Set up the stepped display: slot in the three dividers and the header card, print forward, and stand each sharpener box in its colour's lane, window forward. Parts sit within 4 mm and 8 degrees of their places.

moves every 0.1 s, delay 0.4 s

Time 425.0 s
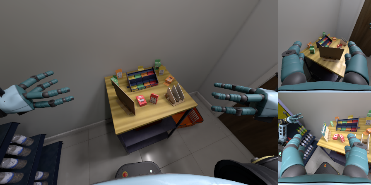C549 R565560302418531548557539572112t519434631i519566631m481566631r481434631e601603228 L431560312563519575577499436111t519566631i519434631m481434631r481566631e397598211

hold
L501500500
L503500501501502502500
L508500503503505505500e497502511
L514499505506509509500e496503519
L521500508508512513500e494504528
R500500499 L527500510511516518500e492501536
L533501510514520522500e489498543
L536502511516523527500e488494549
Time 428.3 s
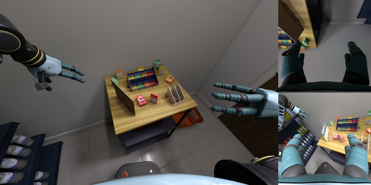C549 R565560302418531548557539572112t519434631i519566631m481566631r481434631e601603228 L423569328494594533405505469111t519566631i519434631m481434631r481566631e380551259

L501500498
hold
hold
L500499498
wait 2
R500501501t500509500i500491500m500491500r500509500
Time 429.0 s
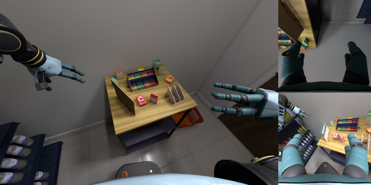C549 R565560302418531548557539572112t519434631i519566631m481566631r481434631e601603228 L423569328493594533405504469111t519566631i519434631m481434631r481566631e380551259

R500503503t500512500i500488500m500488500r500512500
Rt500511500i500489500m500489500r500511500
R500502501t500511499i500490499m500490499r500510499
Rt500511500i500489500m500489500r500511500
Rt500511500i500489500m500489500r500511500
Rt500512500i500488500m500488500r500512500
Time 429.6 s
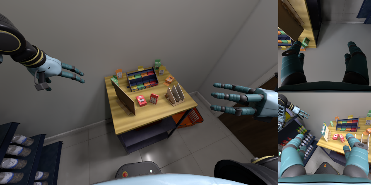C549 R565561302418531548557539572101t519442632i519559632m481559632r481441632e601603228 L423569327493594533405504469111t519566631i519434631m481434631r481566631e380551259

Rt500512500i500489500m500489500r500511500
Rt500512500i500489500m500489500r500511500
Rt500507500i500488500m500488500r500512500
R500499498t500505500i500494500m500494500r500506500
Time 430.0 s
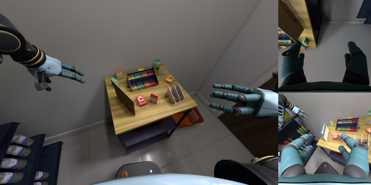C549 R565561303418531548557539572071t519458631i519544631m481544631r481456631e601603228 L423569327493594533405504469111t519566631i519434631m481434631r481566631e380551259

Rt500504500i500495500m500495500r500505500
Rt500503499i500496499m500496499r500504499
Rt500503499i500495499m500495499r500505499
hold
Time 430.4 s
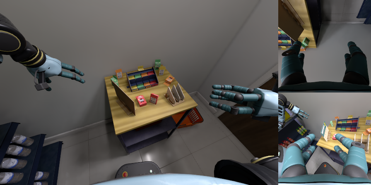C549 R565561303418531548557539572047t519470631i519533632m481533632r481467632e601603228 L423569327493594533405504469111t519566631i519434631m481434631r481566631e380551259

Rt500502500i500497500m500497500r500503500
Rt500499500i500501500m500501500r500499500
R501500500i500501500m500501500r500499500
R501501505
R501504514499500501500e503502513
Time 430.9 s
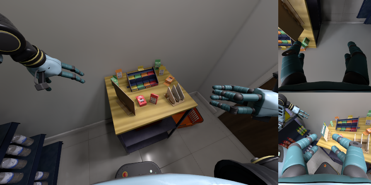C549 R565561303418531548557539572034t519475630i519525631m481525631r481475631e601603228 L423569327493594533405504469111t519566631i519434631m481434631r481566631e380551259

R500509527497501501500e504504524
R498515541495501500500e505504536
R495521554493502498500e505502544
R490528564491502494500e507498552
R485536570489503489500e507494556
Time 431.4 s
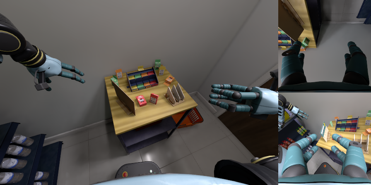C549 R565562307418531548557541571037t519474630i519526631m481526631r481474631e602603231 L423569328493594534405504469111t519566631i519434631m481434631r481566631e380551260

R481543573488504484500e507488557
R482548571488506478500e507484556
R487552567489508474500e506480552
R495552559491509470500e506478546
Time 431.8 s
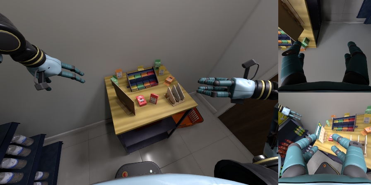C549 R562571326420539545560545567037t519474630i519526631m481526631r481474631e604603247 L423569327493594534405504469111t519566631i519434631m481434631r481566631e380551259

R504549551493510470500e506476538
R511543541495510471500e505477531
R516534532497509475500e504480523
R516524522499507480500e503485517
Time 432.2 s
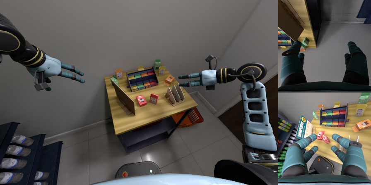C549 R557585346433560543572538558037t519473630i519526631m481526631r481474631e605599261 L423569327493594533405504469111t519566631i519434631m481434631r481566631e380551259

R512514513500505487500e502490510
R506507506
hold
hold
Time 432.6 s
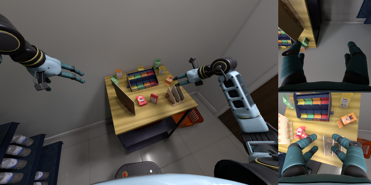C549 R561600360459580544586517549037t519473630i519526631m481526631r481474631e607592272 L423569327493594534405504469111t519566631i519434631m481434631r481566631e380551259

hold
R500504498500500499500
R501510497499501497500
R501517496498501496500
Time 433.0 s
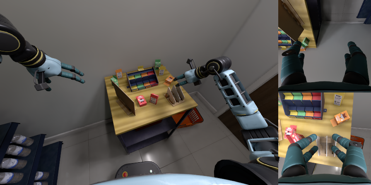C549 R563603363467583545588510546037t519473630i519526631m481526631r481474631e608590274 L423569327493594533405504469111t519566631i519434631m481434631r481566631e380551259

R501521495498502495500
R501521495498502495500
R501518496499502495500
R501511497
hold
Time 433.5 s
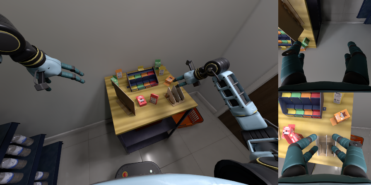C549 R563606363470584545589508546037t519473630i519526631m481526631r481474631e608590273 L423569327493594533405504469111t519566631i519434631m481434631r481566631e380551259

hold
hold
hold
R500503499t500504500i500496500m500496500r500504500
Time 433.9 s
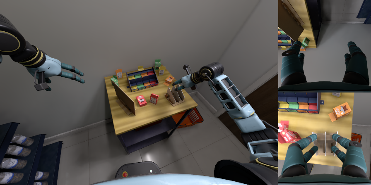C549 R564612362475586544590504544037t519473630i519526631m481526631r481474631e608591272 L423569327493594533405504469111t519566631i519434631m481434631r481566631e380551259

R500508500
R501515500i500496500m500496500r500504500
R501520500t500504500i500496500m500496500r500504500
R501522499i500496500m500496500r500504500
R500521499t500503500i500496500m500496500r500504500e496508495
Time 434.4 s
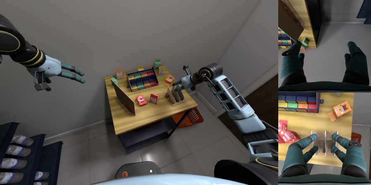C549 R564613362476586544590503543032t519476630i519524631m481524631r481476631e608591272 L423569327493594533405504469111t519566631i519434631m481434631r481566631e380551259

R500517499t500503500i500496500m500496500r500504500e496508496
R500511499t500503500i500496500m500496500r500504500
Rt500503500i500496500m500496500r500504500
Rt500503500i500496500m500496500r500504500
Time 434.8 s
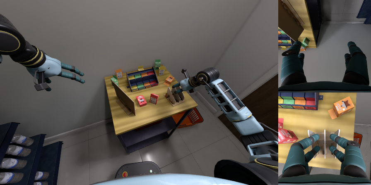C549 R564620362476587544590503543023t519480630i519519631m481519631r481481631e608592270 L423569327493594533405504469111t519566631i519434631m481434631r481566631e380551259

R500500499t500503500i500496500m500496500r500504500
Rt500503500i500496500m500496500r500504500
Rt500503500i500496500m500496500r500504500
Rt500503500i500496500m500496500r500504500
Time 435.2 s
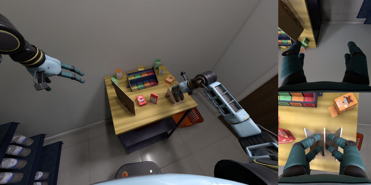C549 R564623362475586544590504543015t519484630i519515631m481515631r481485631e607594269 L423569327493594533405504469111t519566631i519434631m481434631r481566631e380551259

Rt500499500i500496500m500496500r500504500
Ri500496500m500496500r500504500
Ri500496500m500496500r500504500
Ri500496500m500501500r500499500
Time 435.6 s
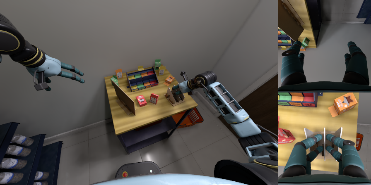C549 R564623362476586544590503543007t519488630i519510631m481510631r481490631e607594269 L423569327493594533405504469111t519566631i519434631m481434631r481566631e380551259

Rt500502500i500497498m500496498r500505498
Rt500506498i500492496m500491496r500510495
Rt500506498i500491495m500490495r500512495
hold
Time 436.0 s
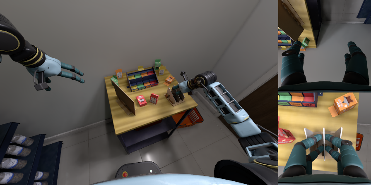C549 R564623362476586544590503543005t519486630i519507631m481508631r481491632e607594269 L423569327493594533405504469111t519566631i519434631m481434631r481566631e380551259

Rm500491496r500511495
hold
hold
R500498499
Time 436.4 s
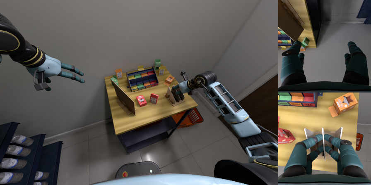C549 R564623362476587544590504543000t519489630i519505630m481506630r481492631e607594269 L423569327493594533405504469111t519566631i519434631m481434631r481566631e380551259

R500495499
R500489499
R500483499i500494497
R500474499
R499466499
R494457499
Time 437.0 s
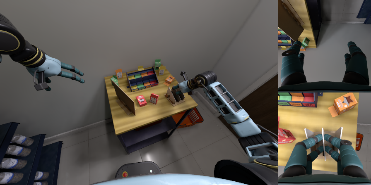C549 R564622362476587544590503543000t519489630i519504629m481506630r481492631e607593270 L423569327493594533405504469111t519566631i519434631m481434631r481566631e380551259

R487453499e494491522
R476454500500501500500e487493528
R465460502500502500500e479496532
R455471505500502500500e472498535
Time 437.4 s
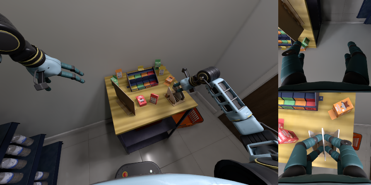C549 R564614362476586544590503543000t519489630i519504629m481506630r481492631e608590272 L423569327493594533405504469111t519566631i519434631m481434631r481566631e380551259

R448482509500503500500e466500535
R442493513500503500500e460501535
R438500518500504500500e455501534
R434507523500504500500e450499533
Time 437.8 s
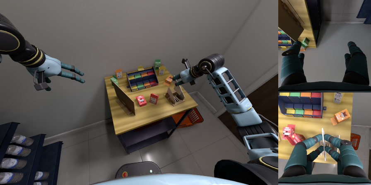C549 R558601362476587544590503542000t519489630i519504629m481506630r481492631e605589279 L423569327493594533405504469111t519566631i519434631m481434631r481566631e380551259

R432510528501505500500m500490495e446497531
R431514532501505500500e443494528
R432517535501505500500e444487526
R436519537501504501500e447480524
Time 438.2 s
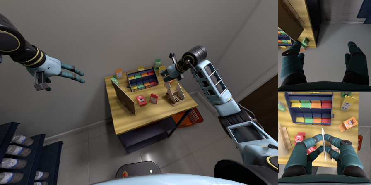C549 R540597366478587544592503539000t519489630i519504629m481506630r481492631e593589290 L423569327493594533405504469111t519566631i519434631m481434631r481566631e380551259

R441521537501504501500e450474522
R451520534501503501500e455473517
R461520529501503500500e458476511
R474516521
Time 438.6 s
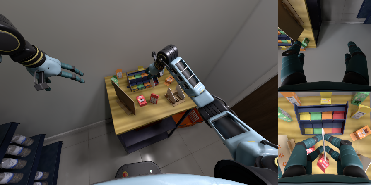C549 R518601376481587545594503534000t519489630i519504629m481506630r481492631e575587300 L423569327493594533405504469111t519566631i519434631m481434631r481566631e380551259

R484514514
R492510508
R497507504501500501500
R499504502
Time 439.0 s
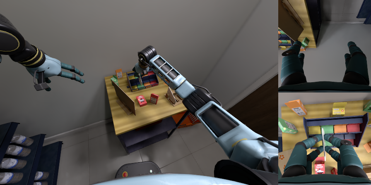C549 R499609389483587546595503530000t519489630i519504629m481506630r481492631e556576307 L424569327493594533405504469111t519566631i519434631m481434631r481566631e380551258

hold
hold
hold
hold
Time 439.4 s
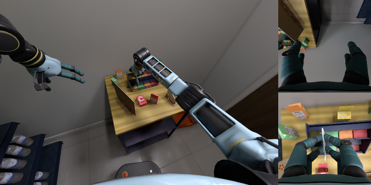C549 R495612392483587546596503529000t519489630i519504629m481506630r481492631e552575307 L424569327493594533405504469111t519566631i519434631m481434631r481566631e380551258

hold
Rr500511495
R503499498
hold
hold
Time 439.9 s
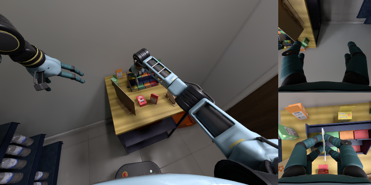C549 R495613392483587546596503529000t519489630i519504629m481506630r481492631e552575307 L423569327493594533405504469111t519566631i519434631m481434631r481566631e380551258

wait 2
R502501499499499501500
R503503499498498502500
R503505499498497502500i500495498
R503506499499498501500
R502506499
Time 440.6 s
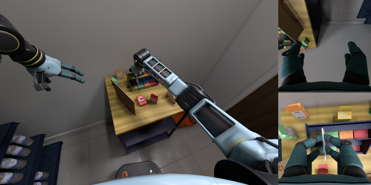C549 R495613392483587546596503529000t519489630i519504629m481506630r481492631e552575307 L424569327494594533405504469111t519566631i519434631m481434631r481566631e380551258

R502506499i500494497
R501507499
R501507500
R501507500
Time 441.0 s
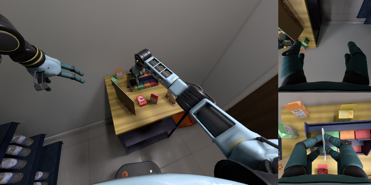C549 R496614392480587544595505532000t519489630i519505630m481506630r481492631e553576307 L423569327493594533405504469111t519566631i519434631m481434631r481566631e380551258

R501506500
R501506499
R501507499
R501507498
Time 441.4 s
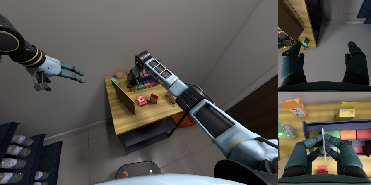C549 R496617393481588544595505532000t519489630i519504629m481506630r481492631e553576307 L423569327494594533405504469111t519566631i519434631m481434631r481566631e380551258

R501507498
R501507498
R502507499
R501507499i500495498
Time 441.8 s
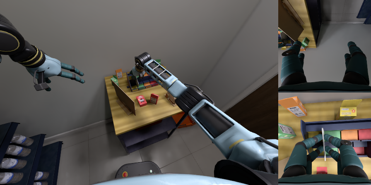C549 R496619393481588544595505532000t519489630i519504629m481506630r481492631e552577307 L424569327494594533405504469111t519566631i519434631m481434631r481566631e380551258

R501506499
R501506498
R502504498
hold
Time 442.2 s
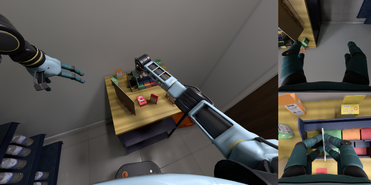C549 R495622393481587544595505532000t519489630i519504629m481506630r481492631e552578306 L424569327494594533405504469111t519566631i519434631m481434631r481566631e380551258

hold
hold
Rt500501500i500497499m500495498r500505498
Rt500499500i500501500m500501500r500499500
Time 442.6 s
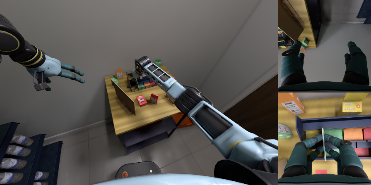C549 R495624393481587544595505532000t519489630i519505630m481506630r481492631e552578306 L424569327494594533405504469111t519566631i519434631m481434631r481566631e380551258

Rt500498500i500503500m500503500r500498500
R501500499t500496500i500505500m500504500r500496500
Rt500487501i500516501m500515501r500486500
Rt500486501i500518501m500517501r500483500
Rt500491501i500515501r500487500
Rm500508500r500494500
hold
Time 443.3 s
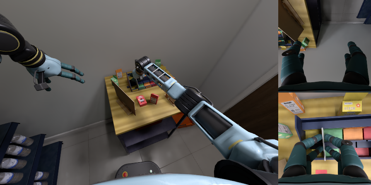C549 R496624393481588544595505532007t519485630i519509630m481510630r481488631e552578306 L424569327494594533405504469111t519566631i519434631m481434631r481566631e380551258

hold
R502497498i500501500
R502493497500501501500
R505486496499504502500
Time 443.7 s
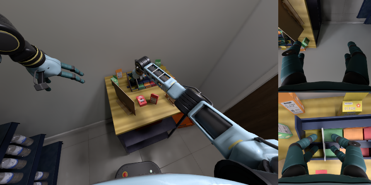C549 R496624393481587544595505532035t519474631i519525631m481525631r481474631e552578306 L424569327494594533405504469111t519566631i519434631m481434631r481566631e380551258

R508479494498508505500
R514474493497515508500
R520472492495522512500
R527474491494528515500
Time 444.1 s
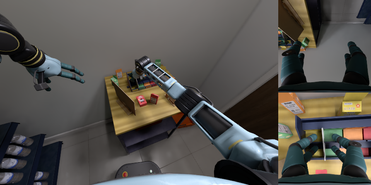C549 R496623392481587544595505531036t519474631i519526631m481526631r481474631e553578306 L424569327494594533405504469111t519566631i519434631m481434631r481566631e380551258

R531478491492531517500
R535482491492533517500
R537486490492534518500
R538489490492535518500
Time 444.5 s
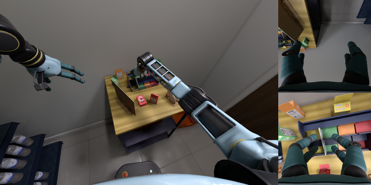C549 R499616391480587545598513518036t519474631i519526631m481526631r481474631e557579306 L424569327494594533405504469111t519566631i519434631m481434631r481566631e380551258

R539491490492535518500
R539493489491535518500
R539494489491535518500
R539495488491535518500e515514487
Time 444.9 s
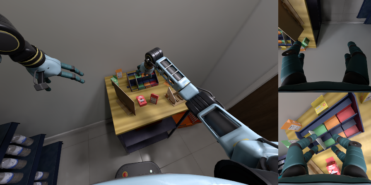C549 R511609388479587545591534476036t519474631i519526631m481526631r481474631e567584304 L423569327494594533405504469111t519566631i519434631m481434631r481566631e380551258

R539496488491534518500e514515486
R539497487491534518500e518511486
R539497487491534518500e522508486
R538498486491535518500e521507486
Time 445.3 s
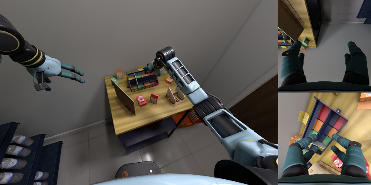C549 R523607385479587544565547440036t519474631i519526631m481526631r481474631e574588300 L423569327494594533405504469111t519566631i519434631m481434631r481566631e380551258

R538499486491535518500e517510485
R537500485491534518500e513512484
R538500485491534518500e517508484
R538501485491534518500e519506483
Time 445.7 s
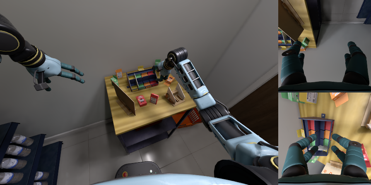C549 R534606381478587544532549419036t519474631i519526631m481526631r481474631e579591296 L423569327494594533405504469111t519566631i519434631m481434631r481566631e380551258

R538502484491534518500
R537503484491534518500
R536504484491534518500
R535507484490534518500e511508481
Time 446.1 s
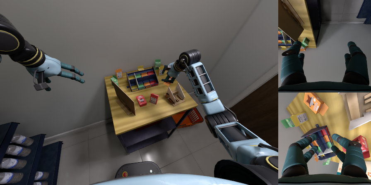C549 R546605377477587544488543410036t519474631i519526631m481526631r481474631e585595290 L423569327494594533405504469111t519566631i519434631m481434631r481566631e380551259

R534509483490534517500e514506480
R532511484491532516500
R527512486492529515500
R521512489493523512500
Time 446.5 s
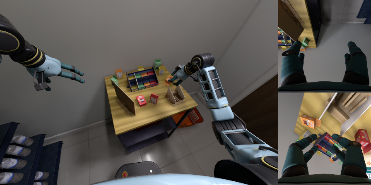C549 R559606372476586545447527420036t519474631i519526631m481526631r481474631e590597284 L423569327493594533405504469111t519566631i519434631m481434631r481566631e380551259

R513510492495517509500
R507506495497510505500
R503503497
hold
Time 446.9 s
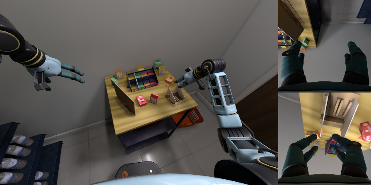C549 R570610367476586544416504446036t519474631i519526631m481526631r481474631e594601276 L423569327493594533405504469111t519566631i519434631m481434631r481566631e380551259

hold
hold
hold
hold
